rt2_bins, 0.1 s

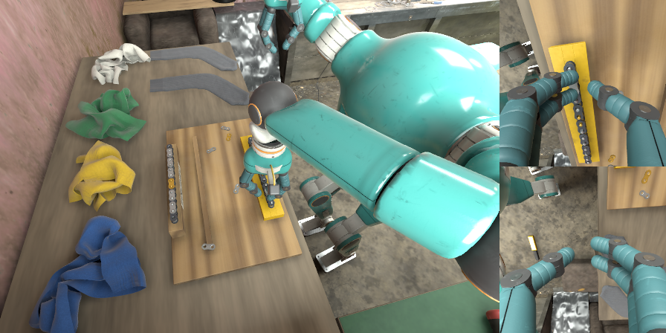R 289 -232 229, 0 0 -100, 99 -17 0, 18, tips 0 -18 145, 12 17 146, -12 17 147. L 455 69 72, 0 0 -100, 94 -34 0, 10, tips 0 14 146, 12 -13 147, -12 -13 147. Base. Camera 601 334 550, -23 -57 -79, -93 38 1

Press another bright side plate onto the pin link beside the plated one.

0 128 128 128 128 128 128 219 128 128 128 128 128 128 128 128 128 139 133 129 128 128 95 235 128 128 128 128 128 128 128 128 128 128 128 128
